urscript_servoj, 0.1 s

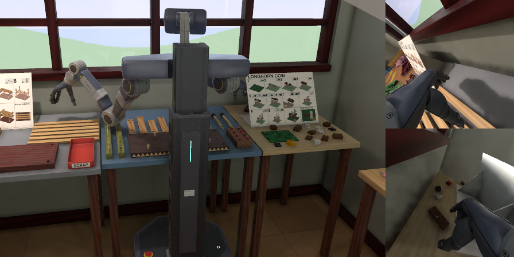R joints -29 88 96 88 -112 -45 54, 514 -448 90, 21 -11 -97, -14 -99 8, 52, tips 15 1 124, 15 93 127, 6 43 74, -10 40 66, -22 39 60. L joints 34 48 16 90 -19 -98 3, 433 581 121, 0 0 -100, -50 -87 0, 96, tips 15 12 123, 21 -106 124, 4 -106 125, -13 -107 122, -28 -104 102. Torso joints 479. Base. Camera -1566 270 804, 90 -18 -39, -18 -98 3
servoj([-0.5086, 1.5376, 1.6789, 1.5340, -1.9467, -0.7896, 0.9357]) # right
rq_move(116) # right
set_thumb([0.015, 0.001, 0.124]) # right
set_index([0.015, 0.093, 0.127]) # right
set_middle([0.006, 0.043, 0.074]) # right
set_ring([-0.010, 0.040, 0.066]) # right
set_little([-0.022, 0.039, 0.060]) # right
servoj([0.5906, 0.8339, 0.2770, 1.5690, -0.3232, -1.7185, 0.0441]) # left
rq_move(0) # left
set_thumb([0.015, 0.012, 0.123]) # left
set_index([0.021, -0.106, 0.124]) # left
set_middle([0.004, -0.106, 0.125]) # left
set_ring([-0.013, -0.107, 0.122]) # left
set_little([-0.028, -0.104, 0.102]) # left
set_torso([0.479])
set_base([0.000, 0.000, 0.0000])

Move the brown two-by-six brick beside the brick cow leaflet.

servoj([-0.4801, 1.5044, 1.6761, 1.5051, -1.9290, -0.7929, 1.0161]) # right
rq_move(134) # right
set_thumb([0.015, 0.009, 0.125]) # right
set_index([0.015, 0.092, 0.127]) # right
set_middle([0.006, 0.043, 0.073]) # right
set_ring([-0.010, 0.041, 0.066]) # right
set_little([-0.022, 0.039, 0.059]) # right
